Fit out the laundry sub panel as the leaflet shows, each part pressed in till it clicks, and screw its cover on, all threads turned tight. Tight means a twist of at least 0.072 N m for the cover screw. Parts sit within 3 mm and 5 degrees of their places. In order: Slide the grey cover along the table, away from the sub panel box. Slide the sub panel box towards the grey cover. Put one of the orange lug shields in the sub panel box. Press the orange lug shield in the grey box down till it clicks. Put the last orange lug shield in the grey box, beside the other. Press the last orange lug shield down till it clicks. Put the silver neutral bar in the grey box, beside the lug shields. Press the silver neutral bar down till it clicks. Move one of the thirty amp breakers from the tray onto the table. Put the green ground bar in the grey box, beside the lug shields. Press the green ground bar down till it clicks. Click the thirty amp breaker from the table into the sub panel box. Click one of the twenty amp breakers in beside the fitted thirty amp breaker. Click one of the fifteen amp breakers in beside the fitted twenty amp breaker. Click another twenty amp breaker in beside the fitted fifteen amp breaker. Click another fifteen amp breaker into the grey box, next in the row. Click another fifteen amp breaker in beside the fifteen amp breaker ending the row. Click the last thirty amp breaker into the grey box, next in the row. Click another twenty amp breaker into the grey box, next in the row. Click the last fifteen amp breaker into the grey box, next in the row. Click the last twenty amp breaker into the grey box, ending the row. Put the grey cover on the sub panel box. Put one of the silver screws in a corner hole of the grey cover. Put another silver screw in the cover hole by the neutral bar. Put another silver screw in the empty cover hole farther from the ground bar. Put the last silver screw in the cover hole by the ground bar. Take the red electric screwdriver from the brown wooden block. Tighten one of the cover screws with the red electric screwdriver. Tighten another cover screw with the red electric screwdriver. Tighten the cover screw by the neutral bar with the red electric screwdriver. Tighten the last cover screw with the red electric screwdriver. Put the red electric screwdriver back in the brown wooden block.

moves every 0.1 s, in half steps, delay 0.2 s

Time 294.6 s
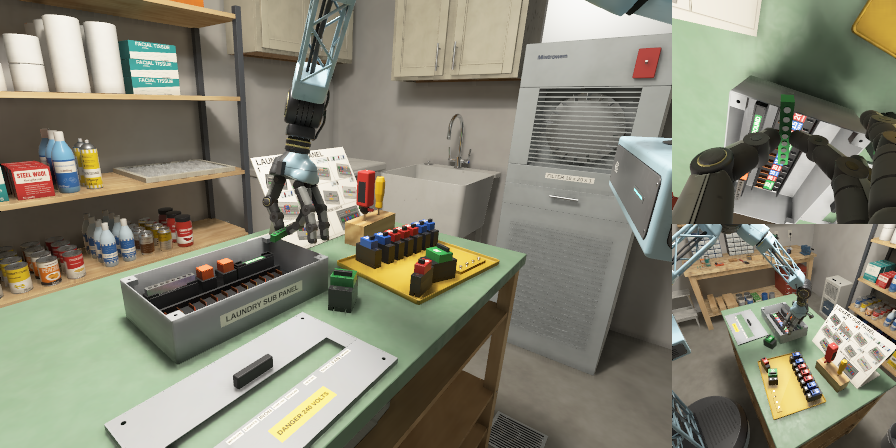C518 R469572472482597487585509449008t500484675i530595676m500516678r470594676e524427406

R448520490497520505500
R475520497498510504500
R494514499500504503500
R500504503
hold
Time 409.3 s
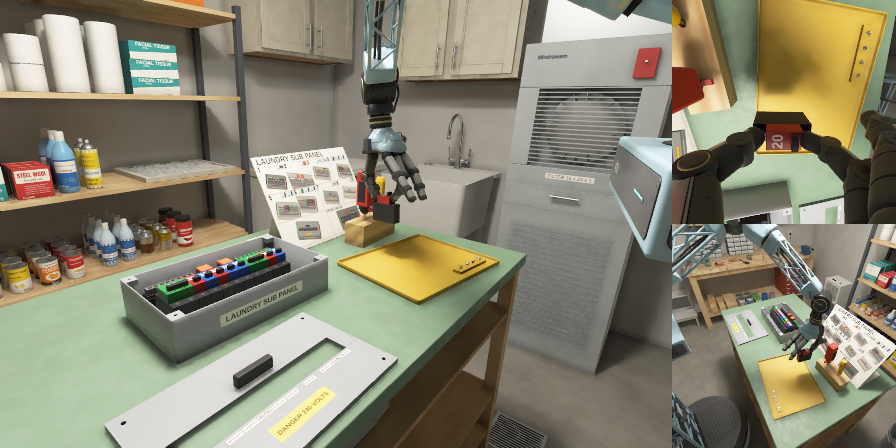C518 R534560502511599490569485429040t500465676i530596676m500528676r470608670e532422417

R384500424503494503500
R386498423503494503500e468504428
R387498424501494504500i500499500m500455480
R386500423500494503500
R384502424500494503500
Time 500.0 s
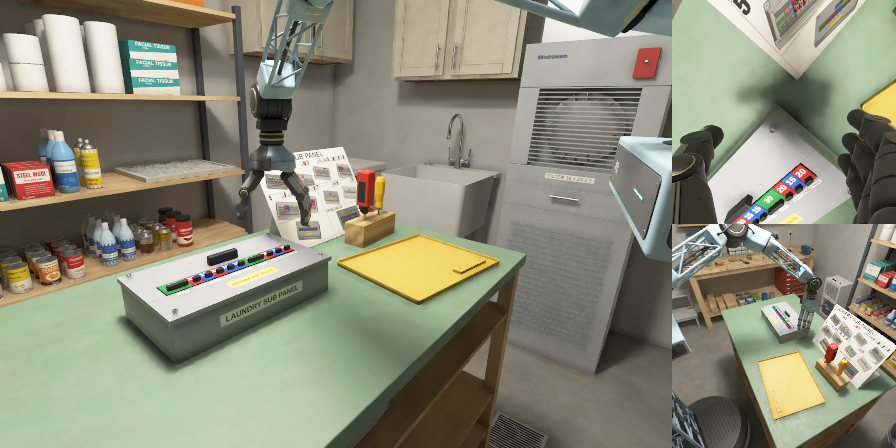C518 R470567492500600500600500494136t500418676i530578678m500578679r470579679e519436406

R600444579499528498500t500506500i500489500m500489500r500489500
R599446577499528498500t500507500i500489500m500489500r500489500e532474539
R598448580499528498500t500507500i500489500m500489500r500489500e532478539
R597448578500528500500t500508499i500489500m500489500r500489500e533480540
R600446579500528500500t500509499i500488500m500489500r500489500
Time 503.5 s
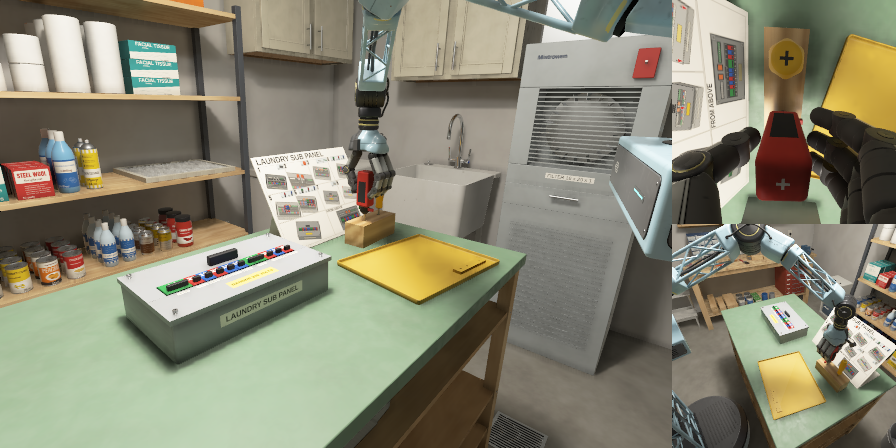C518 R528563538500600500580500440051t500462676i530536678m500536678r470536678e536437437

Rt500505500i500496500m500495500r500495500
Rt500505500i500496500m500495500r500495500
Rt500499500i500496500m500495500r500495500
Rt500499500i500496500m500499500r500495500
Ri500496501r500495500
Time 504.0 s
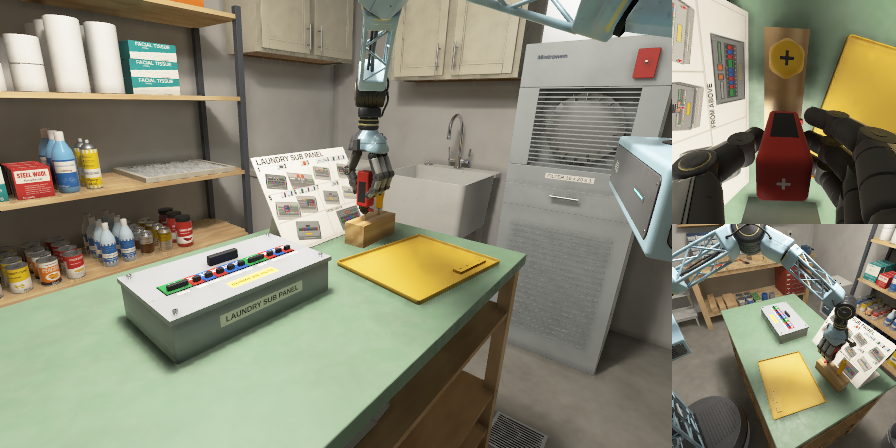C518 R528563538500600500580500440039t500467676i530530678m500530678r470528678e536437437

Ri500496501r500495500
Ri500495500r500495500
Ri500494500r500495500
Ri500494500r500495500
Ri500495500r500495500
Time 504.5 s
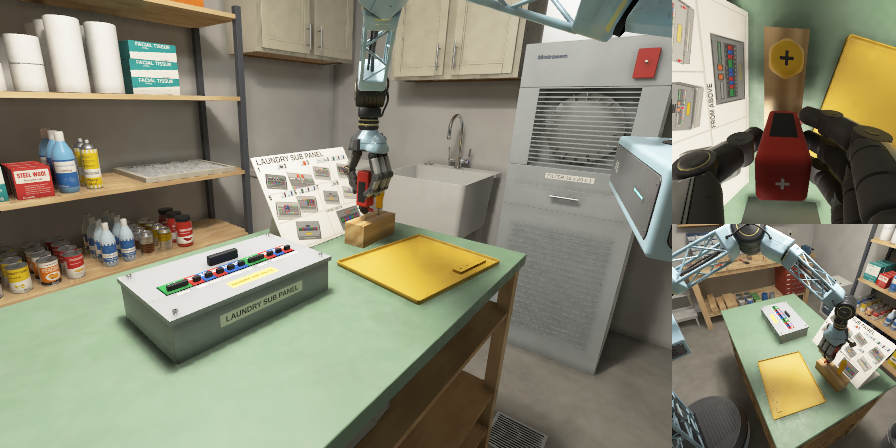C518 R528563538500600500580500440041t500465676i530524678m500529678r470521678e536437437

Ri500494500r500495500
Ri500494500r500495500
Ri500494500r500494500
Ri500493499r500494500
Ri500492499r500494500
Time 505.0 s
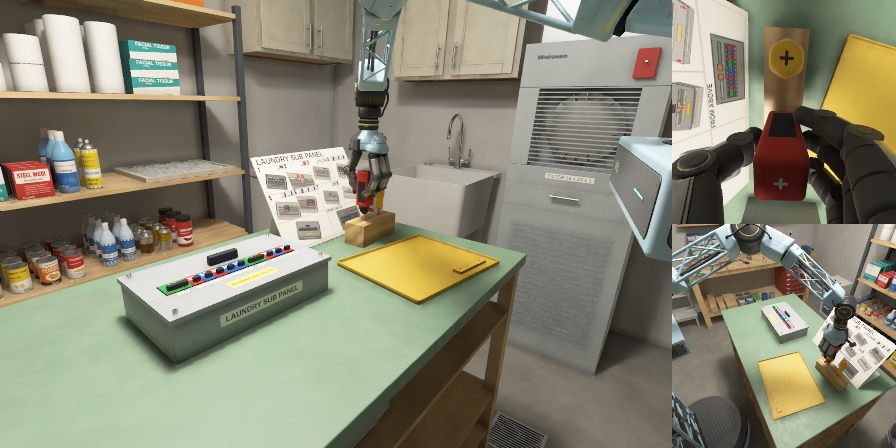C518 R528563538500600500580500440041t500465676i530518679m500529678r470515678e536437437

Ri500492499r500494500
Ri500493499r500495499
Rt500507498i500496498m500496499r500496498
Rt500520494i500490495m500489497r500490495
Rt500532488i500484492m500483495r500484492
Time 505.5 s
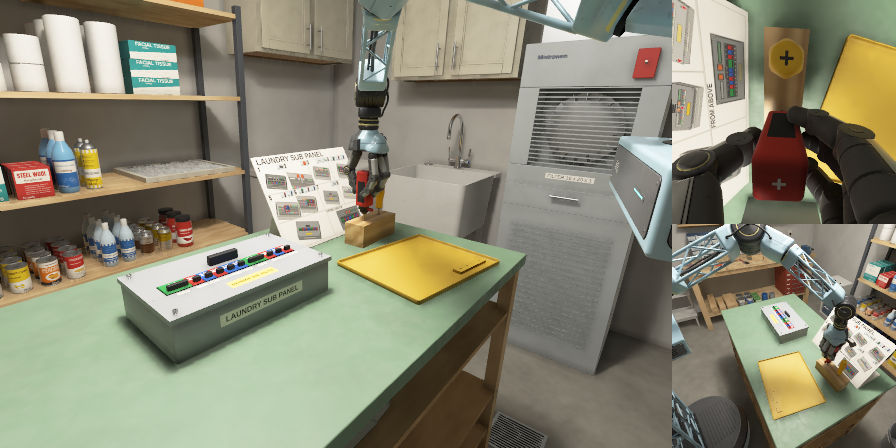C518 R528563538500600500580500440041t500465676i530511679m500529678r470509679e536437437

Rt500534486i500483492m500481494r500484492
Rt500532487i500488495m500475492r500488495
Ri500493497m500473491r500492497
Rt500531487i500494498r500495499
hold
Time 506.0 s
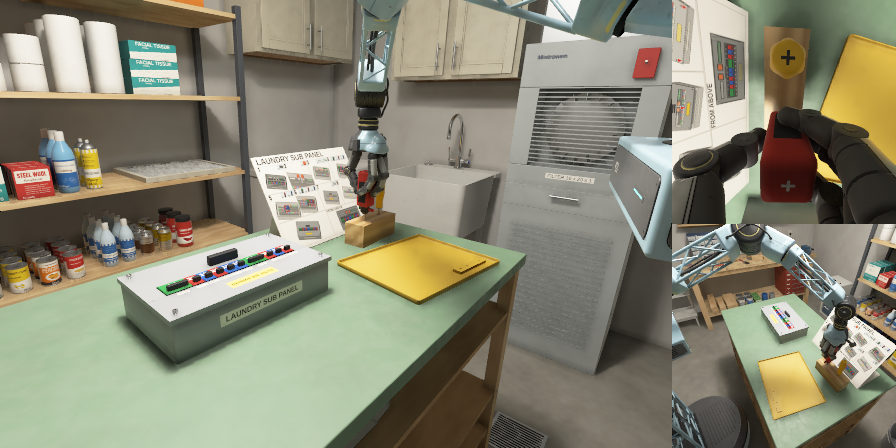C518 R528563538500600500580500440035t500471675i530501674m500530678r470498674e536437437

hold
R502484499
R502468499
R500444500m500471490r500496498
R500428500
R500420500
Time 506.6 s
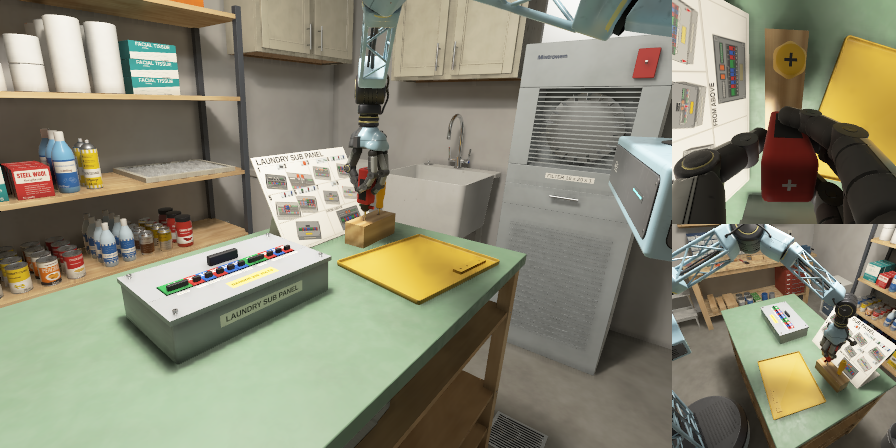C518 R528558537500600500580500440035t500472675i530502675m500530678r470498674e537434436

R500426500
R500442500
R500460500i500494498r500497499
R500480500
hold
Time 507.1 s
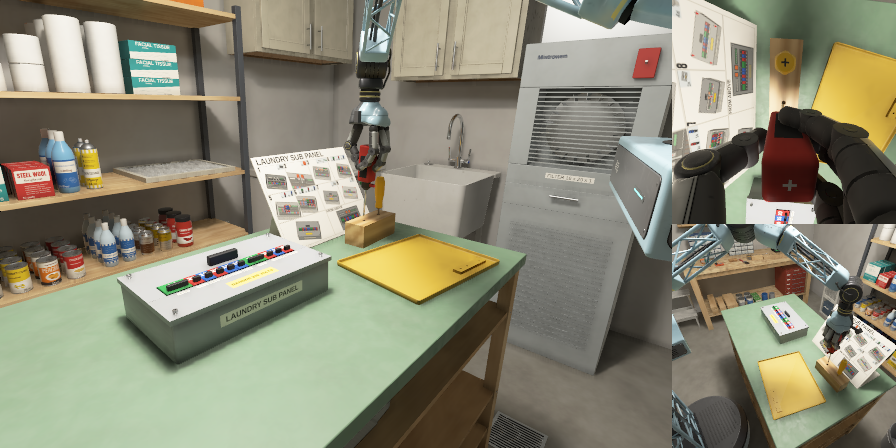C518 R529543537500600500580500440035t500472675i530502675m500530678r470498674e539426432

hold
hold
hold
R496492485m500470489r500498500
R489488468
R479484442
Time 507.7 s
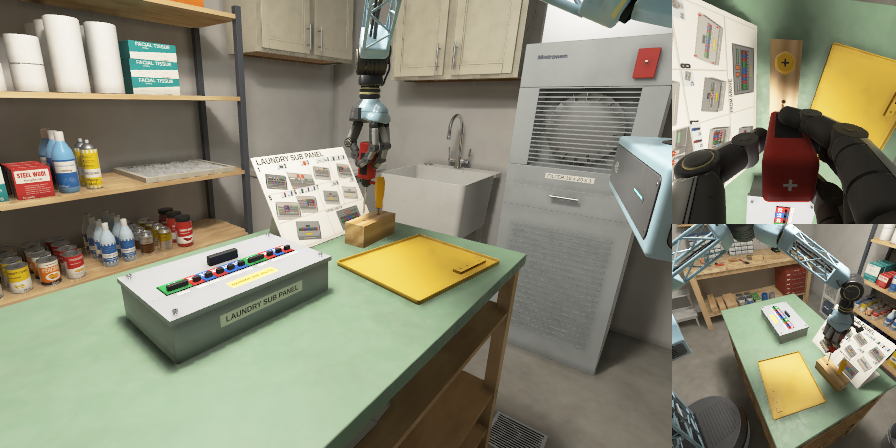C518 R528542537500600500580500440035t500472675i530503675m500530678r470499675e539425432

R470486422499500498500e477470436
R462488399
R455490384
R453490376500500497500t500530486i500495498m500469488
R455488374497500497500
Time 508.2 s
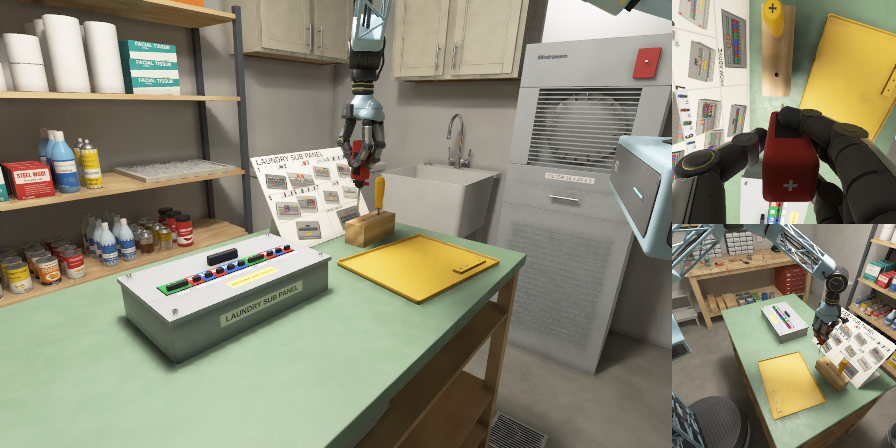C518 R520539516500600500580500440035t500472675i530503675m500531678r470499676e534416415

R453490376
R454490377497500497500
R454490377
R453490376e497476404
R454490377
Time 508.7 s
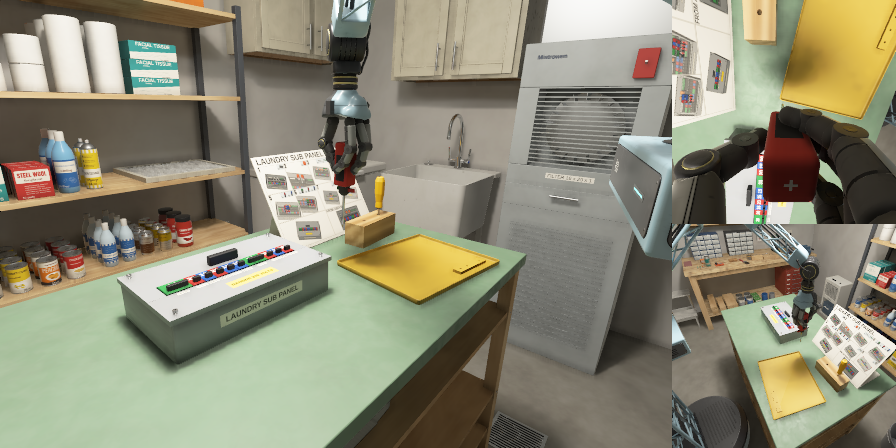C518 R507537482502600499580498440035t500472674i530503675m500531678r470499676e532406391

R456490379497500497500
R461490395
R469494417i500496499m500468487r500498499
R479496445
R488496466
